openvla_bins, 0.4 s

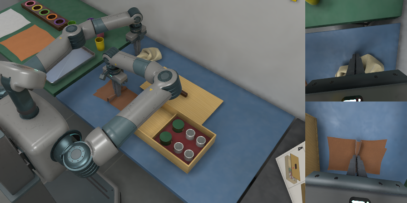R -184 -43 1518, 1 64 77, -75 -51 43, 5. L -90 -294 1727, 2 63 77, 62 -61 49, 2. Base. Camera 1153, -1 -64 -77

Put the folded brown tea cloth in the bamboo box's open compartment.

127 92 86 128 133 135 0 125 106 77 128 130 131 1 128 128 128
